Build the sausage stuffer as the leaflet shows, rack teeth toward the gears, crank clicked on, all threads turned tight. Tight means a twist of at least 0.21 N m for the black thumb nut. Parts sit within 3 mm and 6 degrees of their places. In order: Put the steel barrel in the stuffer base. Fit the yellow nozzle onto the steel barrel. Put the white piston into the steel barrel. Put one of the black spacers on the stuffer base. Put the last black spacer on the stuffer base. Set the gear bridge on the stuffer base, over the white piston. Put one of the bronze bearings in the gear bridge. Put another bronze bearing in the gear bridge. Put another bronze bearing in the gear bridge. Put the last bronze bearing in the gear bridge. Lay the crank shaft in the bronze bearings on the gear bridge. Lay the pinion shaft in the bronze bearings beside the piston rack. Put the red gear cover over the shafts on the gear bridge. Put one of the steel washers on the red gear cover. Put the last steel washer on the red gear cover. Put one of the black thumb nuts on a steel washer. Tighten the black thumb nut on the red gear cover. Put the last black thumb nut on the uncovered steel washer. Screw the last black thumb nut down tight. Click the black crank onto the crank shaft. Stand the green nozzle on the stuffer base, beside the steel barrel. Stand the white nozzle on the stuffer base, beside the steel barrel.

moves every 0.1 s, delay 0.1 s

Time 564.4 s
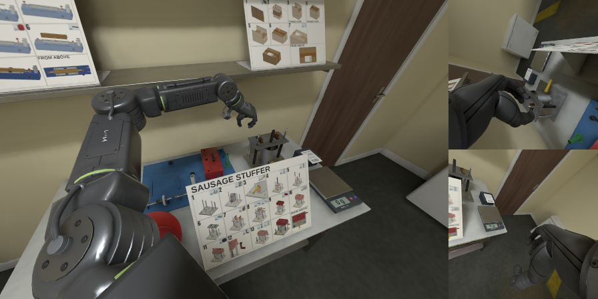C540 R622567271500600499565501576029t513510591i513568591m506536562r492534555l482533550e613536178 L520586390495593536400497494025t513479604i520442605m506442605r492466555l482467550e436547340 E541540

hold
hold
hold
hold
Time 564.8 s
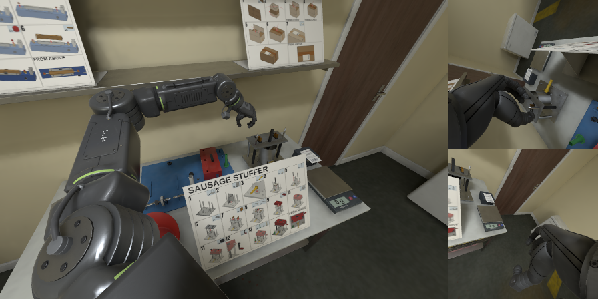C541 R621568270499600499565501576029t513510591i513568591m506536562r492534555l482533550e611536178 L519586390495593536400497494025t513479604i520442605m506442605r492466555l482467550e433547339 E540540

hold
hold
hold
hold
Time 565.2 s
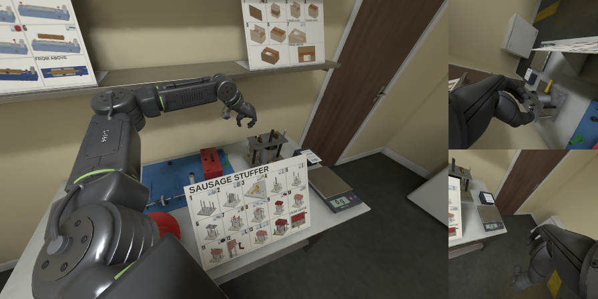C541 R621568271499600499565501576029t513510591i513568591m506536562r492534555l482533550e611536178 L520586390495593536400497494025t513479604i520442605m506442605r492466555l482467550e433547339 E541540

hold
hold
R499502499 L499502499
R500509499e500509502 L500509499e502509501
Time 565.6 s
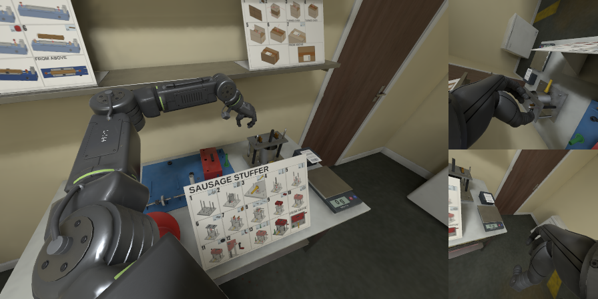C541 R621568270499600499565501576029t513510591i513568591m506536562r492534555l482533550e612536178 L519586390495593536400497494025t513479604i520442605m506442605r492466555l482467550e433547339 E541540

R500518499e500518502 L500517499e502518501
R500526499e500526501 L500526499e502526501
R499532499e501530501 L499532499e501530501
R499532499e501529501 L499532499e501529501
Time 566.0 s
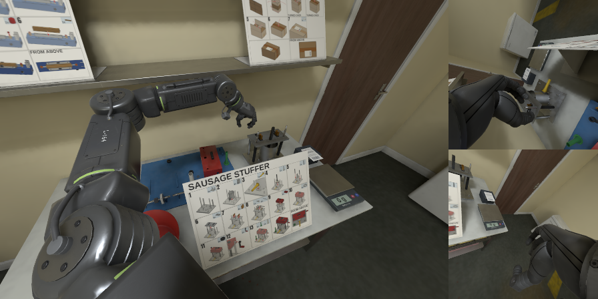C541 R621568271499600499565501576029t513510591i513568591m506536562r492534555l482533550e611535178 L519587390495593536400497494025t513479604i520442605m506442605r492466555l482467550e433545339 E541540

R499530499e501528501 L499529499e501528501
R500527499e500526501 L499527499e502526501
R500527498e500527501 L500527498e502527501
R500526498e500527501 L500526498e502527501
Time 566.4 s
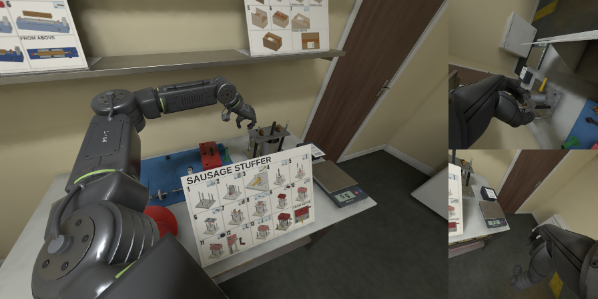C541 R621570271499600499565501576029t513510591i513568591m506536562r492534555l482533550e612535178 L519588390495593536400497494025t513479604i520442605m506442605r492466555l482467550e433546339 E541540

R499526499e500527501 L500526498e502527501
R499526499e500527502 L499526499e502528501
R499526499e500527502 L499526499e502528501
R499522499e500526502 L499522499e502527501
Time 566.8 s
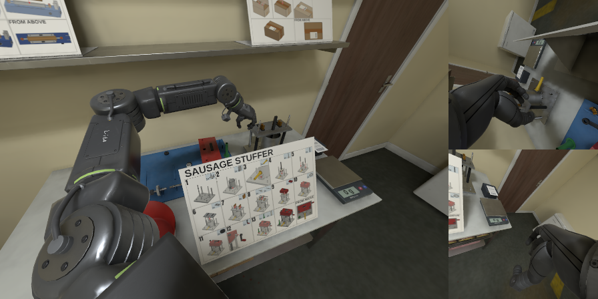C541 R621569271499600499565501576029t513510591i513568591m506536562r492534555l482533550e612535178 L520588390495593536400497494025t513479604i520442605m506442605r492466555l482467550e433546339 E541540

R499514499e500519502 L499514499e502520500
hold
hold
hold
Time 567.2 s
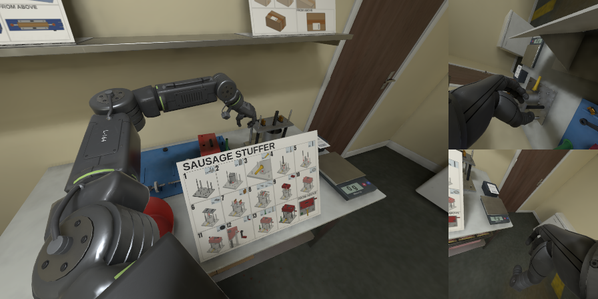C541 R621567271499600499565501576029t513510591i513568591m506536562r492534555l482533550e611536178 L519586390495593536400497494025t513479604i520442605m506442605r492466555l482467550e433546339 E541540

hold
L496507497500505501500
L492515496500510502500
L487525494500516503500
L484531492499520504500
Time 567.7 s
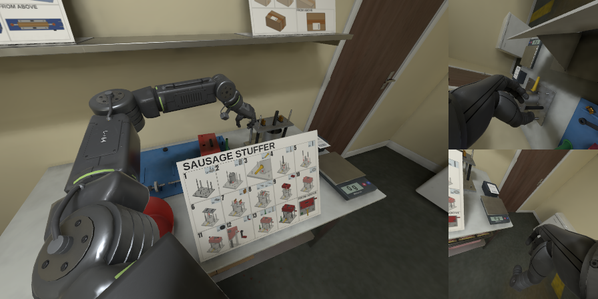C541 R621567271499600499565501576029t513510591i513568591m506536562r492534555l482533550e611536178 L519588389496593536400496498025t513479604i520442605m506442605r492466555l482467550e432547339 E541540

L482535491499522504500
L481536490499523504500
R500500499 L481537490499524504500
L481537490499524505500
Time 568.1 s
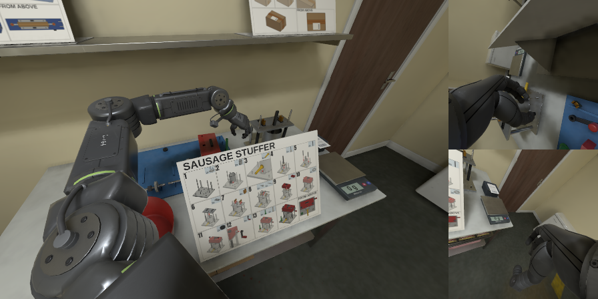C541 R621567271499600499565501576029t513510591i513568591m506536562r492534555l482533550e612536178 L514599387500593536403492521025t513479604i520442605m506442605r492466555l482467550e430552338 E541540

L481537491499524505500
L481537491499524505500
L481537491500524505500e502508503
L481537491500524505500
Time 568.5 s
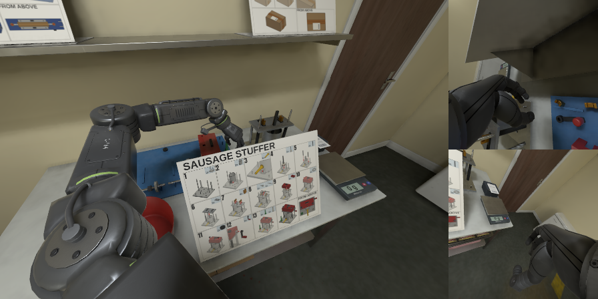C541 R621568271499600499565501576029t513510591i513568591m506536562r492534555l482533550e612536178 L508611384504594534412487546025t513479604i520442605m506442605r492466555l482467550e428556338 E541540

L481537491500524505500
L481537490499524505500
L481537490499524505500
L481537491499524505500
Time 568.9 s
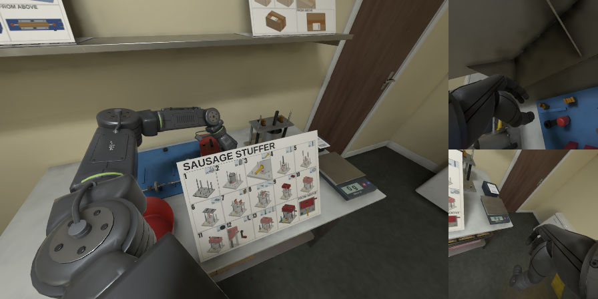C541 R621568271499600499565501576029t513510591i513568591m506536562r492534555l482533550e612536178 L502623381508594532429483568025t513479604i520442605m506442605r492466555l482467550e429559338 E541540

L481537491499524505500
L482536491499524505500
L484532491499521504500
L487526493500517503500e511508504
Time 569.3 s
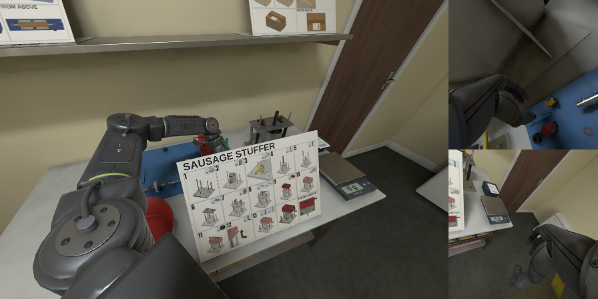C541 R621568271499600499565501576029t513510591i513568591m506536562r492534555l482533550e612536178 L496636379511595529451480585025t513479604i520442605m506442605r492466555l482467550e432563339 E541540

L491517495500511502500e507503502
hold
hold
hold
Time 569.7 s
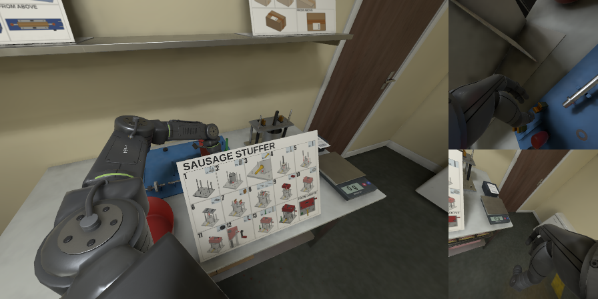C541 R621568271499600499565501576029t513510591i513568591m506536562r492534555l482533550e612536178 L493642377513596526465480591025t513479604i520442605m506442605r492466555l482467550e434565340 E541540

hold
hold
hold
L500499499
L501499499
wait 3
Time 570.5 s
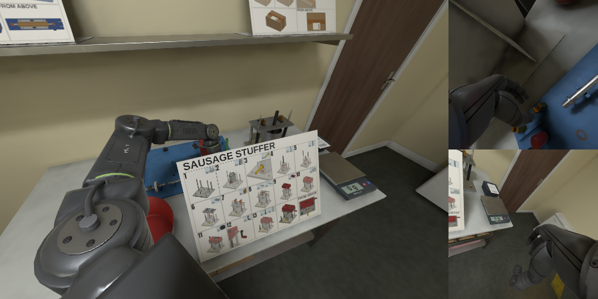C541 R621567271499600499565501576029t513510591i513568591m506536562r492534555l482533550e612536178 L493642377513596526465480591025t513479604i520442605m506442605r492466555l482467550e435565340 E541540

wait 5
L498512501
L497524503500499500500
L497531504
L498529503
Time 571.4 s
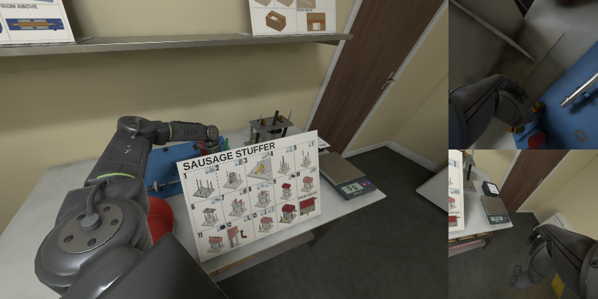C541 R621567271499600499565501576029t513510591i513568591m506536562r492534555l482533550e612536178 L493646378513596526465480591025t513479604i520442605m506442605r492466555l482467550e436566340 E541540

L499520500
hold
hold
hold
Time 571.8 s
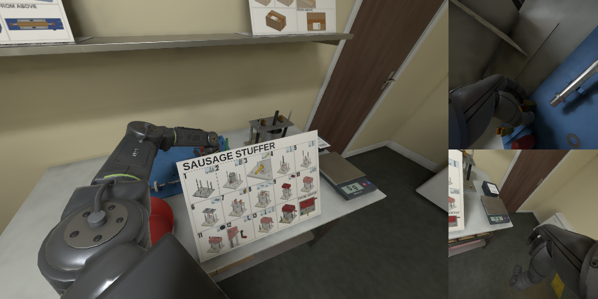C541 R621568271499600499565501576029t513510591i513568591m506536562r492534555l482533550e611536178 L492653378513596526464480591025t513479604i520442605m506442605r492466555l482467550e439570340 E541540

hold
Lt500498500i500503500m500503500
Lt500496500i500505500m500506500
Lt500496500i500505500
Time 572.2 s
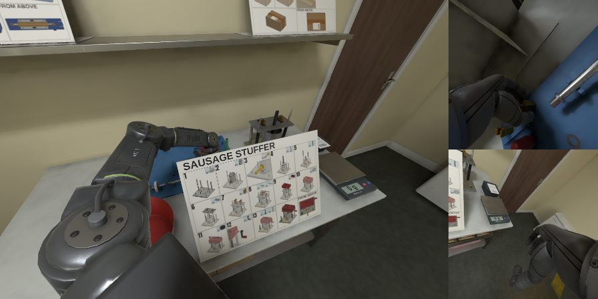C541 R621567271499600499565501576029t513510591i513568591m506536562r492534555l482533550e612536178 L492654378513596526464480591022t513478604i520443605m506443606r492466555l482467550e439570341 E541540

Lt500496500i500506500m500506500
Lt500496500i500506500m500506500
Lt500496500i500506500m500506500
Lt500498500i500506499m500506499
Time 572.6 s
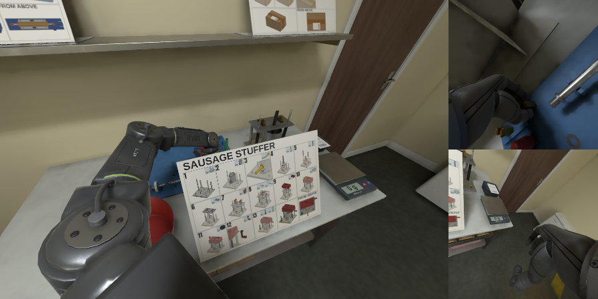C541 R621567271499600499565501576029t513510591i513568591m506536562r492534555l482533550e612536178 L492654378513596526464480591011t513474605i520450606m506451606r492466555l482467550e439570341 E541540

Lt500496499i499502499m499502499
Lt501490497i499503499m499503498r500500498l500500499
Lt501485495i498505498m499505497l500500498
Lr500500497l501500498
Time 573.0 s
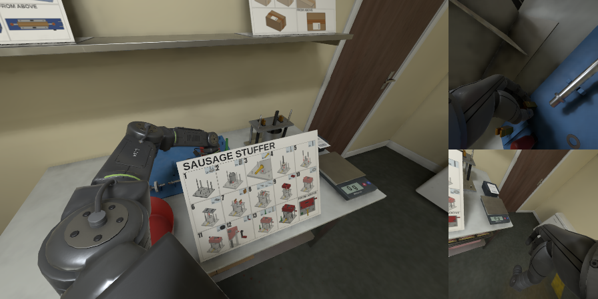C541 R621567271499600499565501576029t513510591i513568591m506536562r492534555l482533550e612536178 L492654378513596526464480591009t513473604i520451606m505452606r492466555l482467549e439570341 E541540

Lt501486496i499508497m500507497l501500498
Lt501487496r500500498l501500498
Lr500500498l500500498
hold
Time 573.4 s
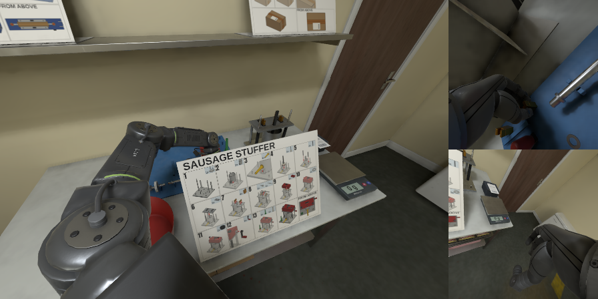C541 R621567271499600499565501576029t513510591i513568591m506536562r492534555l482533550e612536178 L492654378513596526464480591008t513472604i521452605m506452606r492467552l483467547e439570341 E541540

Lr500500498l500500498
hold
L499495499r500500498l500499498
L499487499500499500500
L499479499
L499474498m499508496r500499499l500499499
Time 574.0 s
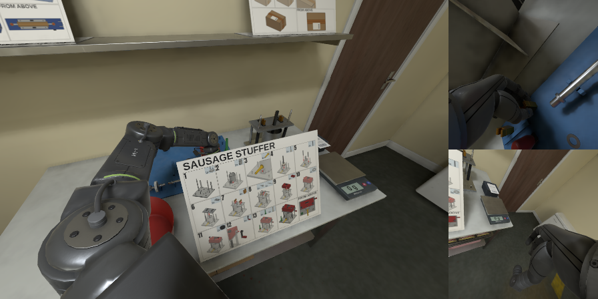C541 R621567271499600499565501576029t513510591i513568591m506536562r492534555l482533550e611536178 L492652378512596526464480591008t513472604i521452605m506452606r492467549l482466544e438570340 E541540

L499477498
L500484498
hold
Lr500499499
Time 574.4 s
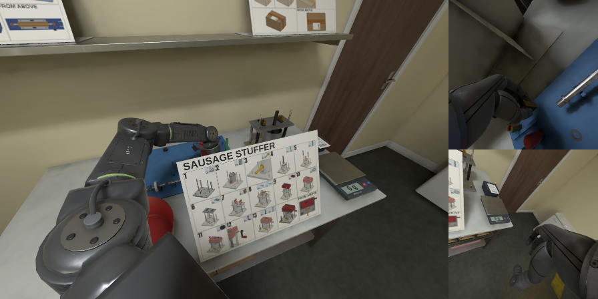C541 R621567271499600499565501576029t513510591i513568591m506536562r492534555l482533550e612536178 L492645378512596527463480591008t513472604i521452605m505452606r492466548l482465543e435567340 E541540

hold
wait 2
Lt502487496r499499500
hold
hold
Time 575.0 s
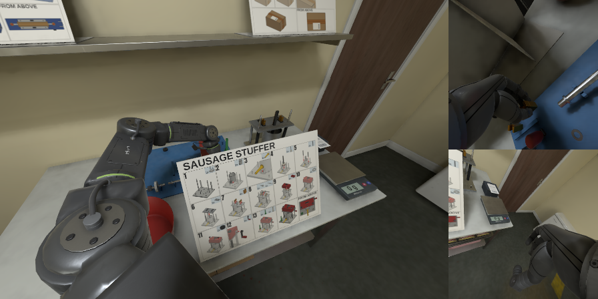C541 R621567271499600499565501576029t513510591i513568591m506536562r492534555l482533550e612536178 L492645378512596526463480591008t513472604i521452605m505452606r492465547l482465543e435566340 E541540

hold
L498486503500496500500
L495471507500491500500e494487500
L492452512500486500500
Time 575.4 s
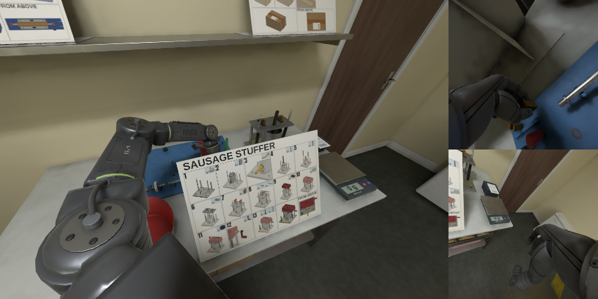C541 R621568271499600499565501576029t513510591i513568591m506536562r492534555l482533550e611536178 L492643379512596527462480590008t513472604i521452605m505452606r491464547l482465543e435566340 E541540

L490440515499482499500
L489433517499480499500
L489432519499478499500
L488441520499477499500
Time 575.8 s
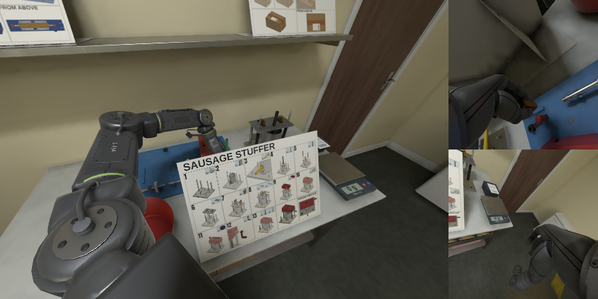C541 R621568271499600499565501576029t513510591i513568591m506536562r492534555l482533550e612536178 L489625384507596528445481581008t513472604i521452605m505452606r491464547l482465543e429560338 E541540

L488454521499475499500
L488468521498474499500
L487477522499474499500
L487485522499474499500
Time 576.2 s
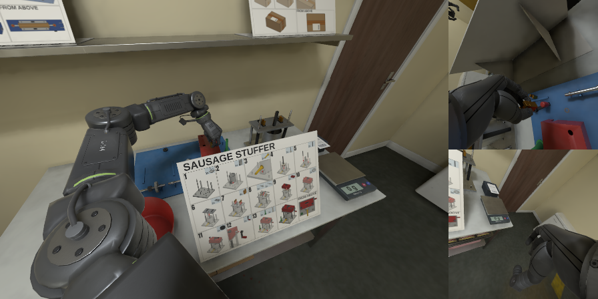C541 R621568271499600499565501576029t513510591i513568591m506536562r492534555l482533550e612536178 L485611391501596527424483563008t513472604i521452605m505452606r491464547l482465543e426557337 E541540

L487490522499474499500
Re500501501 L488494521499474499500e500496500
L487497521499474499500
L488498521500474499500
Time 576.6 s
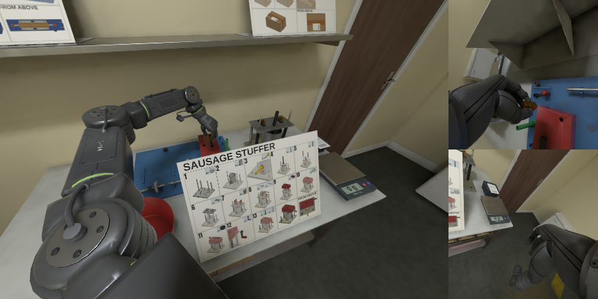C541 R621568271499600499565501576029t513510591i513568591m506536562r492534555l482533550e612536178 L481607398494597525409484539008t513472604i521452605m505452606r491464547l482465543e425556336 E541540

L487498521500475499500
L487498521500475499500
L487499521499474499500
L487499522499474499500
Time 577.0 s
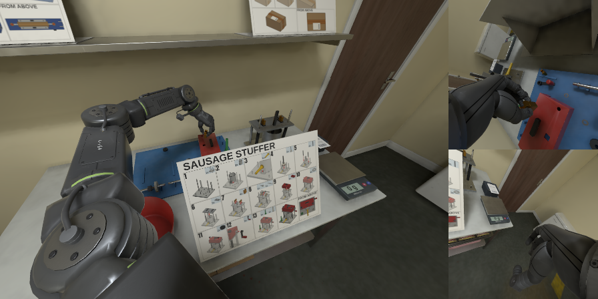C541 R621568271499600499565501576029t513510591i513568591m506536562r492534555l482533550e612536178 L476607406488597521402486512008t513472604i521452605m505452606r491464547l482465543e425555336 E541540

L487499523499474499500
L485498525500474499500
L484498527500475499500
L485498526500478499500
